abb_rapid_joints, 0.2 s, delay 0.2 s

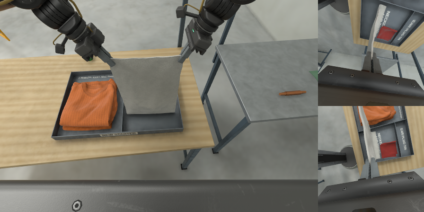R joints 115 21 -122 94 -39 29 -102, 567 -82 430, -3 42 -91, 100 7 0, 3. L joints 101 40 -96 101 -62 19 71, 549 169 430, 3 -48 -88, 100 6 0, 3. Torso joints 938. Base. Head 0 58. Camera 119 0 820, 53 0 -85, 0 -100 0
T_ROB_R: MoveAbsJ [114.8,21.4,-122.2,93.9,-39.4,29.0,-101.9], vmax, fine, tool0;
T_ROB_R: g_MoveTo 2.7;
T_ROB_L: MoveAbsJ [101.0,40.3,-96.2,101.1,-62.1,19.5,70.8], vmax, fine, tool0;
T_ROB_L: g_MoveTo 2.8;
Set_torso [938.5];
Set_base [0.0,0.0,0.0];
Set_head [-0.1,58.0];

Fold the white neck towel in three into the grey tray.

T_ROB_R: MoveAbsJ [113.5,23.0,-122.0,99.0,-38.6,24.4,-100.6], vmax, fine, tool0;
T_ROB_R: g_MoveTo 0.0;
T_ROB_L: MoveAbsJ [98.7,42.1,-95.8,106.2,-60.8,16.0,73.0], vmax, fine, tool0;
T_ROB_L: g_MoveTo 0.0;
